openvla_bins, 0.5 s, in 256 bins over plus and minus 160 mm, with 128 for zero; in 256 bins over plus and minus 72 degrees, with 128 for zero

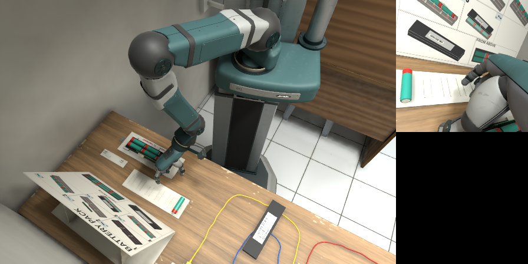R -102 164 1051, 6 71 71, -93 30 -22, 50, tips 15 2 124, 15 91 125, 6 43 74. Base. Camera 1832, -2 -55 -83

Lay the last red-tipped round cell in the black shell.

147 174 105 148 89 94 134 128 128 128 128 128 128 128 128 128 128 128 128
